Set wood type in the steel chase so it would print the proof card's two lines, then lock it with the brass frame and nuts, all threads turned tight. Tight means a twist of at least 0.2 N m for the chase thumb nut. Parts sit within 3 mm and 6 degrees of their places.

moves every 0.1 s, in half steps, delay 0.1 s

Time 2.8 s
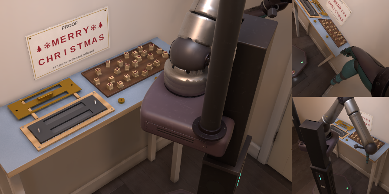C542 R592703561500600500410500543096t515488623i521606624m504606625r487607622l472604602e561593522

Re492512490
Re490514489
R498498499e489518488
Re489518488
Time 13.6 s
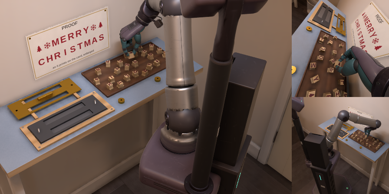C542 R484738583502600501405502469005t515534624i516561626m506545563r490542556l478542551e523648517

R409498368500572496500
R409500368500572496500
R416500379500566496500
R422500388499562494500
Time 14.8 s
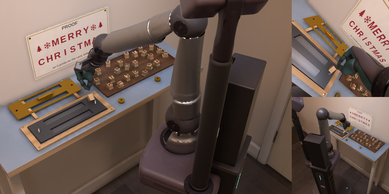C542 R446740528509599493424511564000t516542622i517552623m507545562r490542556l478542551e528637479

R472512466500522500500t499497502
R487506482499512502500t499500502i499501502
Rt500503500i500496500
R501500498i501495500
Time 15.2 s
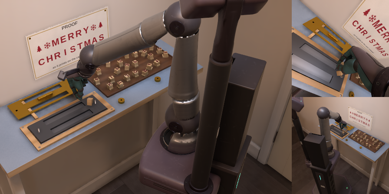C542 R440743520508599491435512575000t515540624i516556626m507543574r490540565l479539559e525638480

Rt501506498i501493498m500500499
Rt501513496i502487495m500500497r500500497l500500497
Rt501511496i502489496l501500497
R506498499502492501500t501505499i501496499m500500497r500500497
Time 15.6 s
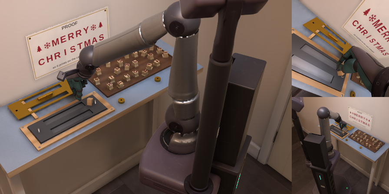C542 R440743520507599491435511576000t515542624i517552625m507543573r490541565l479539559e525638480

R510498499503484502500m500500497r500500497l501501498
R517500496502470504500t501504498i501496498m500500497l500501498
R520500494504458505500r500501498
R524500492503450507500m500501499
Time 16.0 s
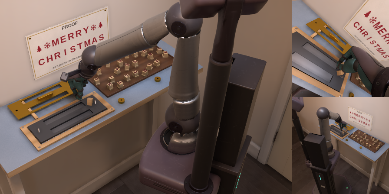C542 R441743520507600493429510570000t515542625i517553626m507543569r490541561l479540555e526637480

R526500493505448508500t500504499i500496499
R525504495505450508500
R524508496505452508500
R522512495503454507500
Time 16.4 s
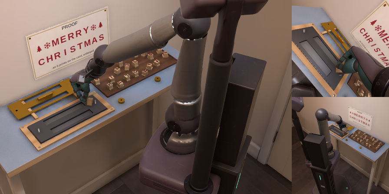C542 R445743519505600497412506546000t515542624i517553626m507544568r490541560l479540555e531637477

R521512497503454507500
R518510495503460507500
R514510497501468506500
R508516498502480504500i501496499
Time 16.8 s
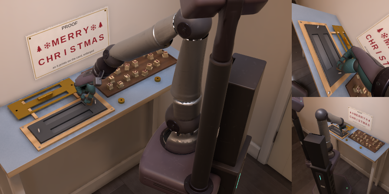C542 R448745518502600499402502522000t515542624i517553626m507544568r490541560l479540555e531637477

R504524500t501503499
R503522502t501503498
R501516506
R502508508
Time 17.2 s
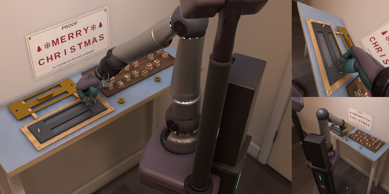C542 R449749518500600500401500513000t515542624i517553626m507544568r490541560l479540555e529637479

R501504513
R500500514t500504499i500497499
R499498516
R498498518
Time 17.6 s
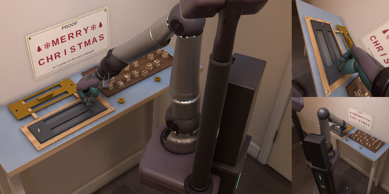C542 R449750520500600500401500513000t515541624i517553626m507544568r490541560l479540555e528637480

R500500519
R499500516t501506498i501495498
R500498512t501512496i502489495
R500492504t502516494i503485493m500500498r500501498l500501498
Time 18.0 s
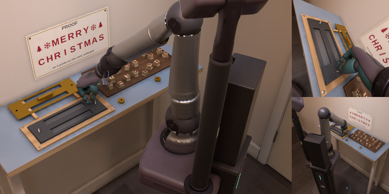C542 R449750523500600500401500513000t515541624i517553626m507544568r490541560l479540555e526638482

R501484498t502516494m500500497r500501497
R502468497i501485494m500500497l500501498
R503456499497500501500m500500498
R503458507486500503500t501507498i496490496m500500501r500500501
